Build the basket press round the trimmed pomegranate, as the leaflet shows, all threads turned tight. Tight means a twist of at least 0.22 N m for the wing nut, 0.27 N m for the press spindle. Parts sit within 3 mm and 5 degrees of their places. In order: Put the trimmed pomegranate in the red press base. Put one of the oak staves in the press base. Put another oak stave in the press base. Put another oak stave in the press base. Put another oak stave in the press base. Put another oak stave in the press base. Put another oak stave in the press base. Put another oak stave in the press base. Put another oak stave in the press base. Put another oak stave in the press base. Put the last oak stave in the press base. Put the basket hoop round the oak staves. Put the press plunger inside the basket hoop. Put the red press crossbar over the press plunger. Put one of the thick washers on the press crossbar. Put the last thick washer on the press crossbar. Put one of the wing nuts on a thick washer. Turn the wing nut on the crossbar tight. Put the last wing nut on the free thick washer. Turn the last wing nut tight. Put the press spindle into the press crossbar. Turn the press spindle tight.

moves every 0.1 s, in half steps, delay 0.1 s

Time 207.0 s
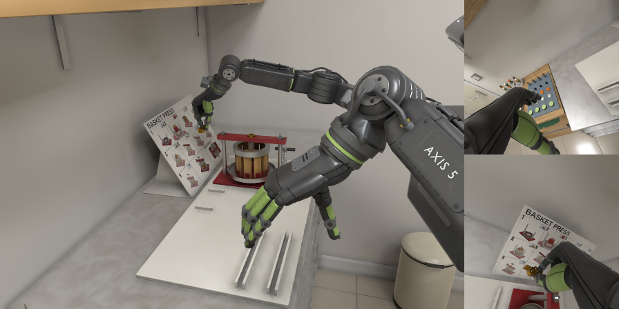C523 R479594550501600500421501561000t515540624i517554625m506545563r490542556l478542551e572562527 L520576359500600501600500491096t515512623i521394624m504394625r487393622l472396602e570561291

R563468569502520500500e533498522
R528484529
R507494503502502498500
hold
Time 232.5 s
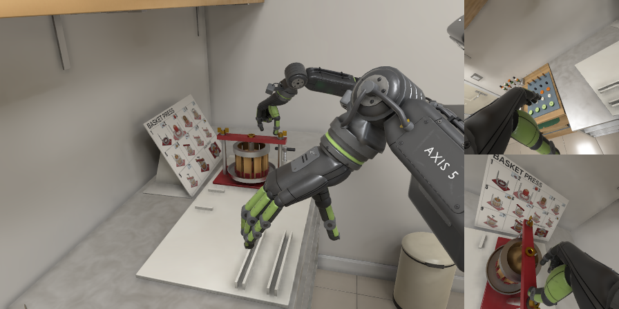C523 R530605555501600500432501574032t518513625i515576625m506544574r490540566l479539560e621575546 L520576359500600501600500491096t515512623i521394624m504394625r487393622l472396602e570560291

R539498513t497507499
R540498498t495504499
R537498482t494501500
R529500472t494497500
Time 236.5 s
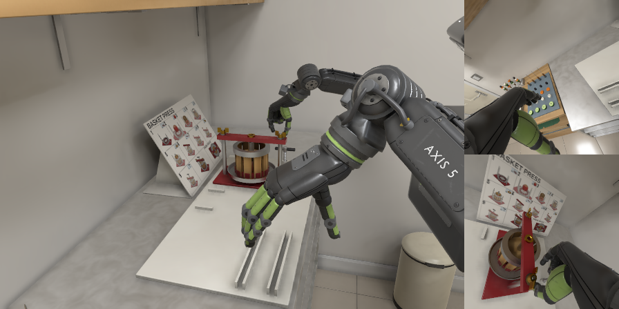C523 R539606551501600500433500574024t511521623i515576625m506544574r490540566l479539560e629575546 L520576360500600501600500491096t515512623i521394624m504394625r487393622l472396602e570561292

R465498497t505496501
R465498511t506499501
R475498517t506502500
R488498521t505506500e493494497
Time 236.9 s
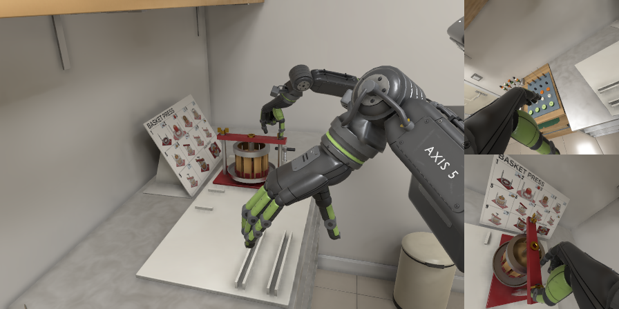C523 R532606550501600500432501574033t512512625i515576625m506544574r490540566l479539560e622575546 L520576359500600501600500491096t515512623i521394624m504394625r487393622l472396602e570561292

R496498519t504508500
R499496516t503510499
R502498512t501513499
R502496512t500515499
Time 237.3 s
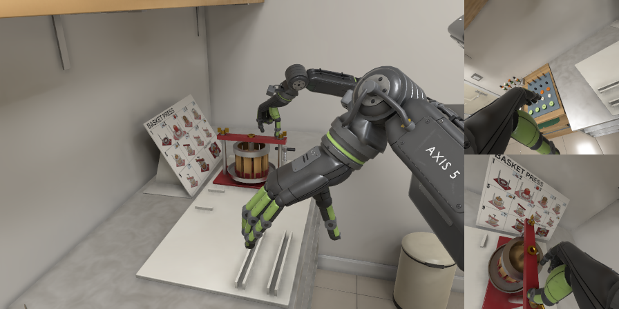C523 R531606553501600500432501574036t518509625i515576625m506544574r490540566l479539560e621574546 L520576359500600501600500491096t515512623i521394624m504394625r487393622l472396602e570560291

Rt498516499
Rt497517498
Rt497517498
Rt496518498
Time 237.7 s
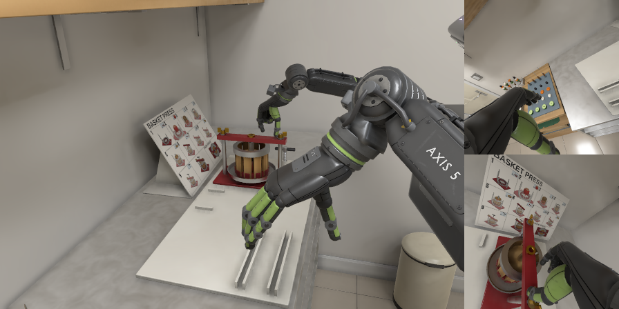C523 R531606554501600500432501574033t519512625i515576625m506544574r490540566l479539560e621575546 L520576359500600501600500491096t515512623i521394624m504394625r487393622l472396602e570560291

R501498506t495518497
R503498495t495518497
R505496487t495517497
R504486489t496515497
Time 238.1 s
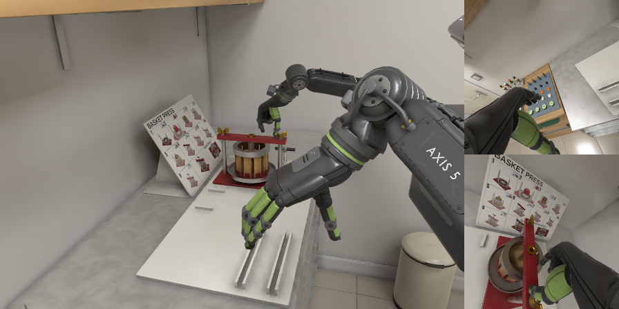C523 R531606553501600500432501574027t517518624i515576625m506544574r490540566l479539560e621575546 L520576359500600501600500491096t515512623i521394624m504394625r487393622l472396602e570560291

R504474497t497510498
R502458502t497506499
R504448501t496500500
R504452499t500492501
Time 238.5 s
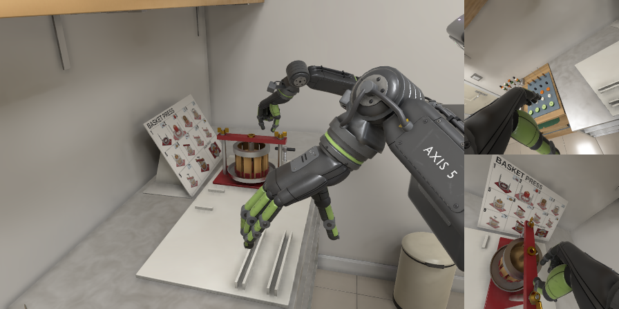C523 R531601551501600500433500574013t514531622i515576625m506544574r490540566l479539560e620574546 L520576359500600501600500491096t515512623i521394624m504394625r487393622l472396602e570560292

R504464499t502488502
R502480498t502490502
R502490498t501494501
hold
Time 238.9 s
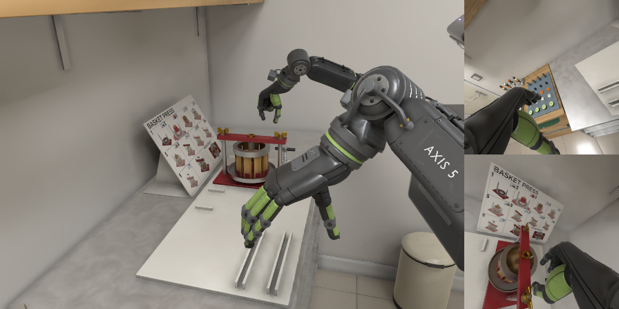C523 R531594552501600500433501574024t514521624i515576625m506544574r490540566l479539560e618573546 L520576359500600501600500491096t515512623i521394624m504394625r487393622l472396602e570560292

hold
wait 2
R502498498t501499500i500501500
Rt500493501i501508502m500500510
Rt500483501i502517501m499510530
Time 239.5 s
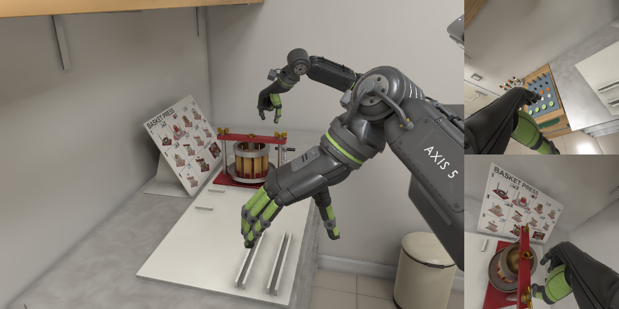C523 R531594551501600500433500574027t515518624i515577625m506543575r490540566l479539560e618573546 L520576359500600501600500491096t515512623i521394624m504394625r487393622l472396602e570560291

Rt500475500i505521500m498538546
Rt501477498i506517499m500553538
Ri506513498m501549518
Rm502528502
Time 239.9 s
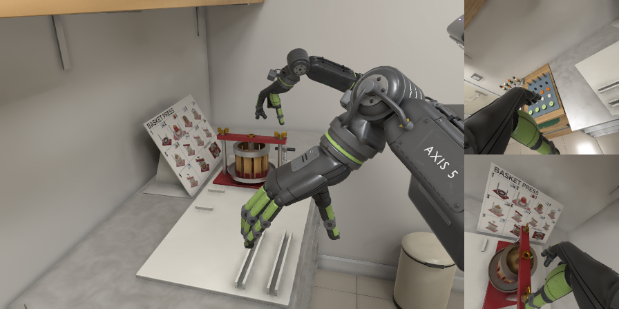C523 R531594551501600500433501574088t515491624i521601626m505587625r490540566l479539560e618573546 L520576359500600501600500491096t515512623i521394624m504394625r487393622l472396602e570560291

Rt500498499i502503499m501512499
hold
R505496503502502500500t500510501i500489501m500488500
R508496511502508500500t500517502i500488501m500488500
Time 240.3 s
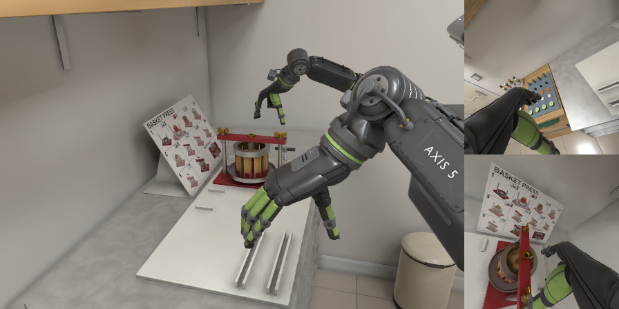C523 R531594552501600500433500574096t515489623i523604625m506605625r490540566l479539560e618573546 L520576359500600501600500491096t515512623i521394624m504394625r487393622l472396602e570560291

R516498521500516500500t500516501i500489500m500488500
R525508536500526500500t499512500i500491499m500488500
R530518547500534502500t499511500i500490500m500488500
R533524551500536502500t500513500i500489500m500488500
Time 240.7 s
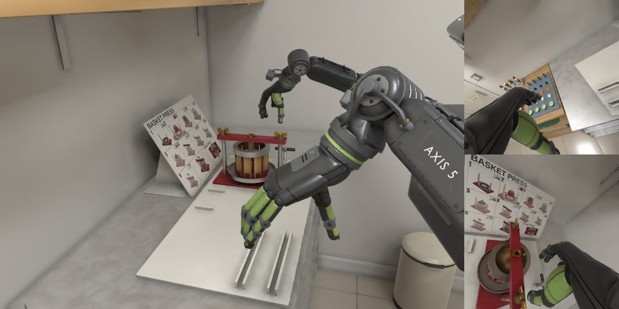C523 R535595558501600501444500583064t515508625i523588625m506587625r490540566l479539560e619574546 L520576359500600501600500491096t515512623i521394624m504394625r487393622l472396602e570560291

R532528549500536500500t500511500i500488500m500488500
R530530547500536500500t500509500i500489500m500493500
R529532545500536500500t501507499i500496500m500495499r500500499l500500499
R529534543500536500500t500501500i500497500m500497500r500500501l501500500
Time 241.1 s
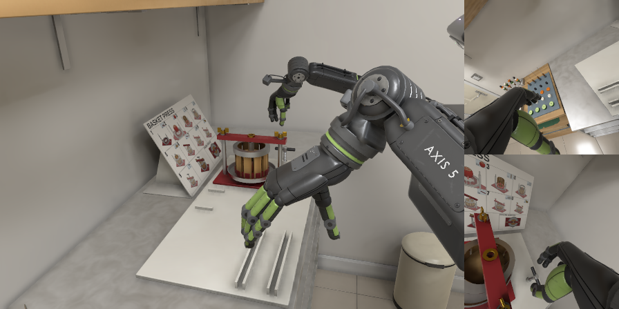C523 R541602569501600500469500595038t515521625i523573626m506574625r490540566l479539560e623574546 L520576359500600501600500491096t515512623i521394624m504394625r487393622l472396602e570560291

R526538540502536500500t501508498i500494499m500494499r500500499l500500499
R524542538502536500500t502521494i499487497m500488497r500500497l500500498
R523546534500536500500t500498500i501500500m501500500r500500501l500501500
R520550529500536500500t499491502i501505501m500504501r500500502l500500501
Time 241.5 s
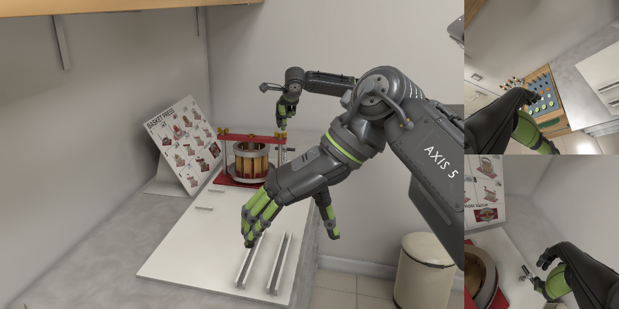C523 R547611578501600500496500600014t516535621i523564624m506565623r490540564l478539558e623575546 L520576359500600501600500491096t515512623i521394624m504394625r487393622l472396602e570560291

R517554523500536500500m500506502r500500502
R511556516500536500500
R508550509502532500500
R505536503502524500500
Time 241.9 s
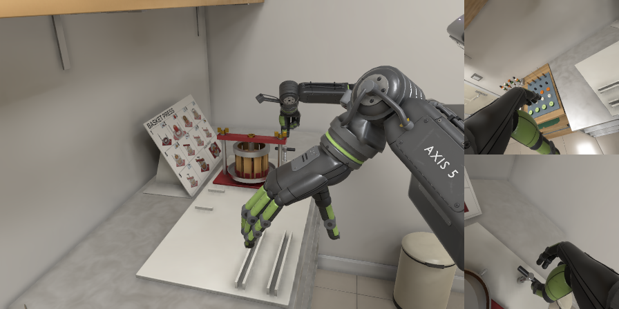C523 R550623583501600500523500597033t515523624i524571625m506571625r490540566l478539560e620576546 L520576359500600501600500491096t515512623i521394624m504394625r487393622l472396602e570560291

R504522499500514500500
R504508497
hold
hold
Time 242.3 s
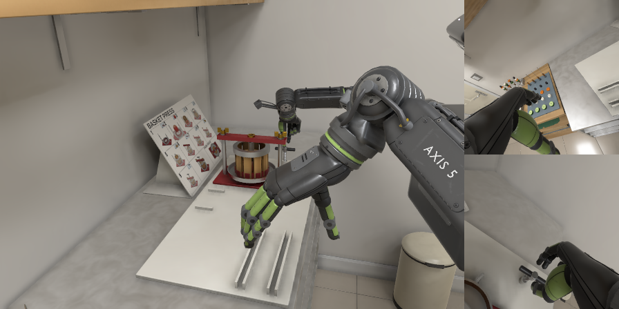C523 R550628583501600500531499595034t515523624i524571625m506571625r490540566l478539560e618578546 L520576359500600501600500491096t515512623i521394624m504394625r487393622l472396602e570560291

hold
R500508498
R500522498t500506500i500495500m500495500
R502526498
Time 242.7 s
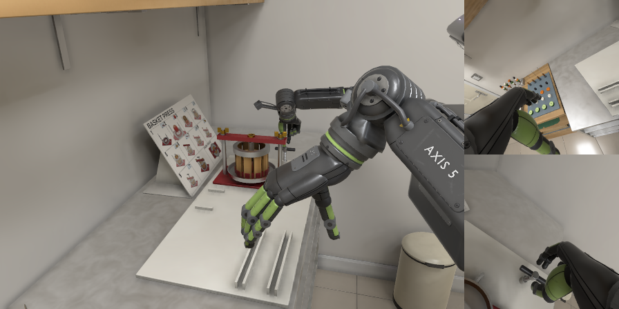C523 R550630583501600500531499595033t515523624i524571625m506571625r490540566l478539560e618578546 L520576359500600501600500491096t515512623i521394624m504394625r487393622l472396602e570560291

R504524499t500505500i500495500m500495500
R504514499t500504500i500495500m500495500
Rt500504500i500495500m500495500
R502496498t500504500i500495500m500495500
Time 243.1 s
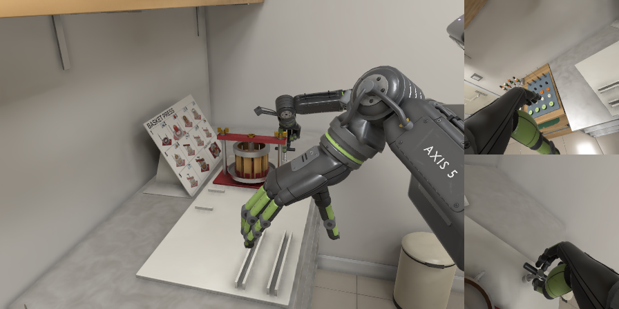C523 R550634583501600500531499595019t515530624i524564625m506564626r490540566l478539560e617579546 L520576359500600501600500491096t515512623i521394624m504394625r487393622l472396602e570560291

Rt500504500i500495500m500495500
Rt500504500i500495500m500495500
Rt500501500i500498500m500499500
Rt500507498i499497499m500497498r500500499l501500499
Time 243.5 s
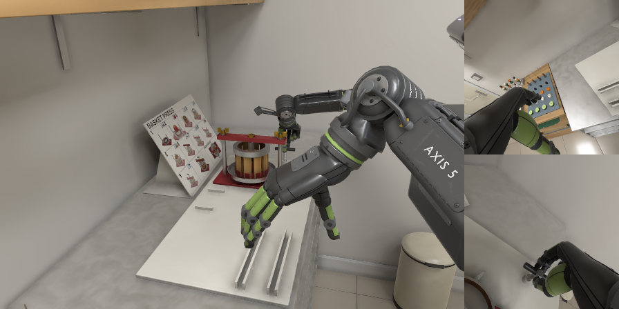C523 R550634583501600501531499595013t515531625i524559626m506559626r490540566l478539560e617579546 L520576359500600501600500491096t515512623i521394624m504394625r487393622l472396602e570560291

Rt501513496i498495498m500495497r500500497l501500497
Rt502517494i498493497m500492496
Rr500500497l501500497
R502494498i499492497m499491496r500500497l501501497
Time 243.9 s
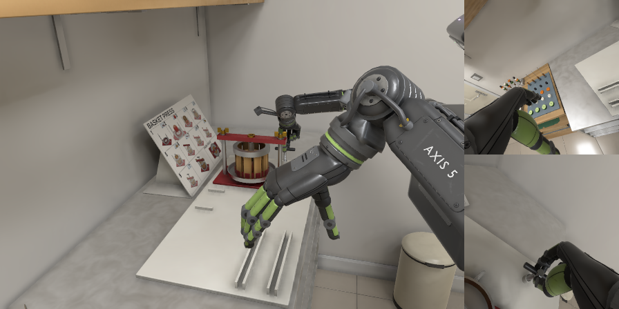C523 R550634583501600500531499595011t515533624i523559625m507559625r490540563l479539557e617579546 L520576359500600501600500491096t515512623i521394624m504394625r487393622l472396602e570560291

R502482498t501516495r500500497
R502468498r500500497l500500498
R502456498500496500500r500500497l500500498
R499446494500492500500
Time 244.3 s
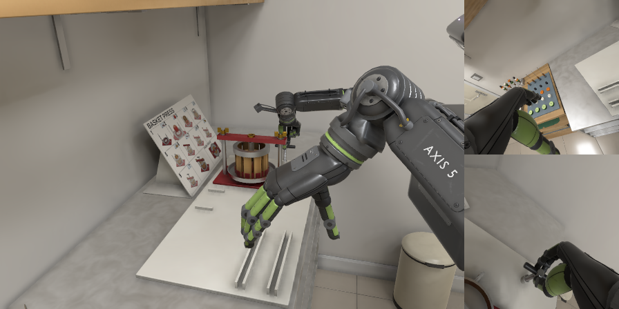C523 R550630583501600500531499595011t515533624i524559625m506559625r490540560l479540554e618578546 L520576359500600501600500491096t515512623i521394624m504394625r487393622l472396602e570560291

R487434486500484500500
R473422475500474500500r499501498l500501499
R460416465500468500500
R453412458502464500500e475486499 Le500500500
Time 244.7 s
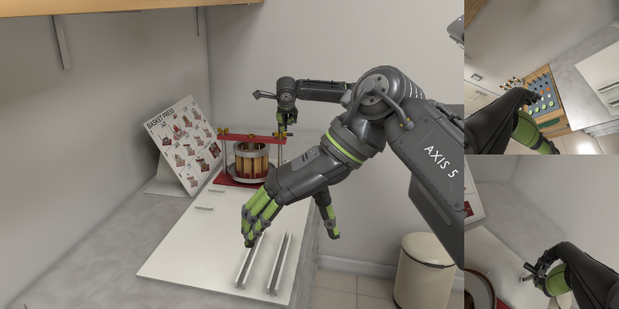C523 R546616580501600500516500599011t515533624i524559625m506559625r490541557l479540552e617577546 L520576359500600501600500491096t515512623i521394624m504394625r487393622l472396602e570560291

R448414453502462500500r500502499l500501499
R445418452500464500500
R444422452500464500500
R443422450500464500500
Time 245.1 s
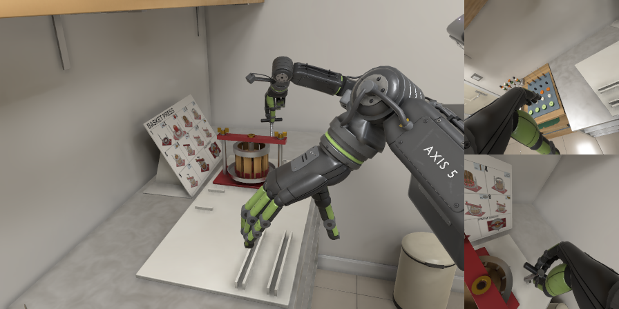C523 R534598570501600500489500599011t515533624i524559625m506559625r490542556l478542551e610574545 L520576359500600501600500491096t515512623i521394624m504394625r487393622l472396602e570560291

R441428449500464500500
R443436448500466502500
R451452457500474502500
R460470465500480500500e471482487
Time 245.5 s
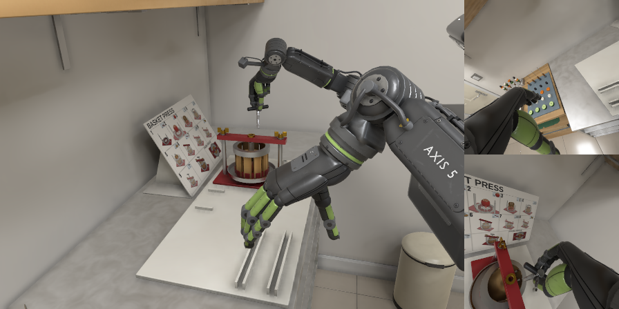C523 R521584560501600501464500593011t515533624i524559625m506559625r490542556l478542551e599570542 L520576359500600501600500491096t515512623i521394624m504394625r487393622l472396602e570560291

R475494476500484500500e482490493
R487512486500488500500
R495522493
R501520496
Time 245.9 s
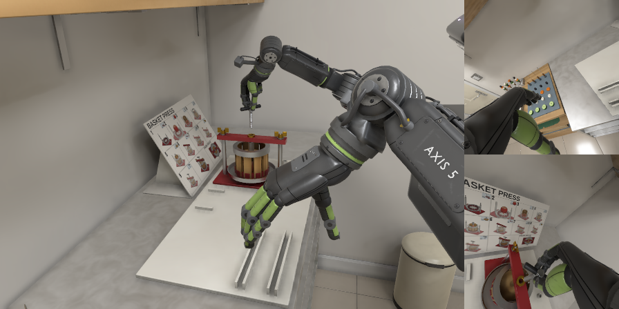C523 R515585556502600501454500589011t515533624i524559625m506559625r490542556l478542551e595569541 L520576359500600501600500491096t515512623i521394624m504394625r487393622l472396602e570560291

R504512497498500502500
hold
hold
hold
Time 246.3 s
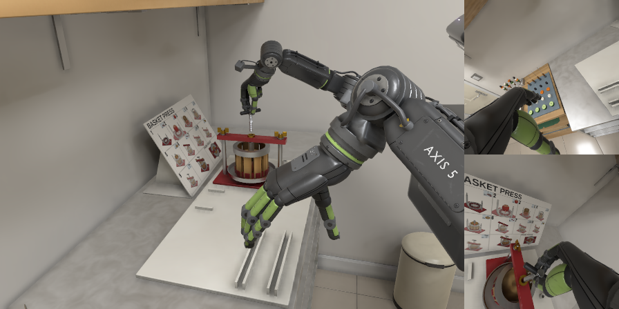C523 R515587556501600500454500589011t515533624i524559625m506559625r490542556l478542551e596570541 L520576359500600501600500491096t515512623i521394624m504394625r487393622l472396602e570560291

hold
R504498497500500502500
R504506497
R504514499
R502510500
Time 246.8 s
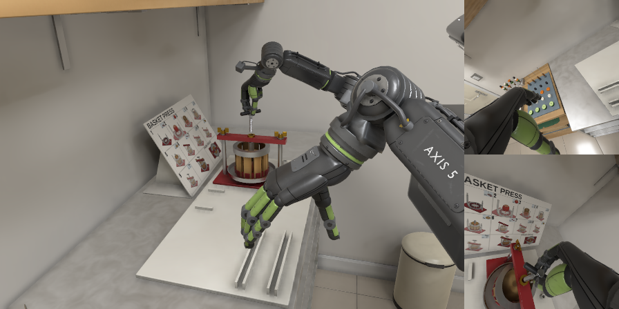C523 R515588555500600500454500589011t515533624i524559625m506559625r490542556l478542551e597571542 L520576359500600501600500491096t515512623i521394624m504394625r487393622l472396602e570560291

hold
hold
hold
R504500497
R504506497
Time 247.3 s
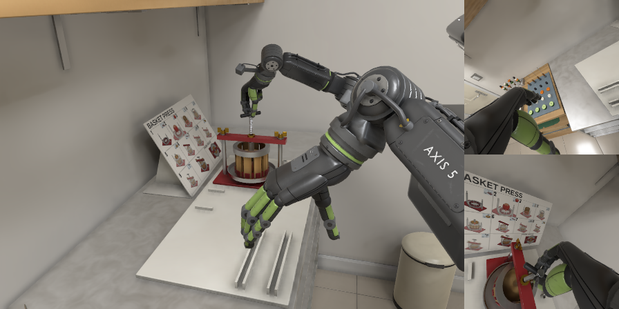C523 R515590556500600500454500589011t515533624i524559625m506559625r490542556l478542551e597571542 L520576359500600501600500491096t515512623i521394624m504394625r487393622l472396602e570560291

R502508500
R502508500
hold
hold
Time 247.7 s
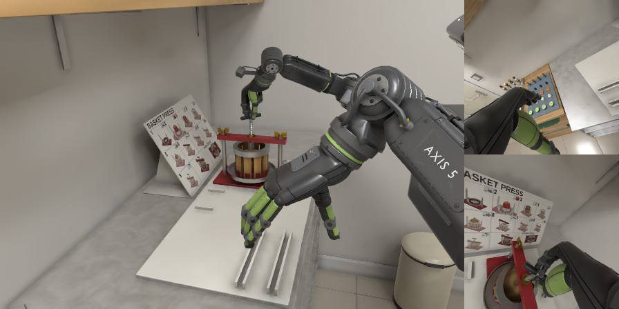C523 R516592556500600500454500589011t515533624i524558625m506559625r490542556l478542551e598572542 L520576359500600501600500491096t515512623i521394624m504394625r487393622l472396602e570560291

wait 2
R499500496t501512496i499494498m500494497
R495500495t500504499i500498499m500498499
R493498495t500499500i500501500m500501500
R489498494t500497500i500504500m500503500
R485498497t501496500i500505500m500505500
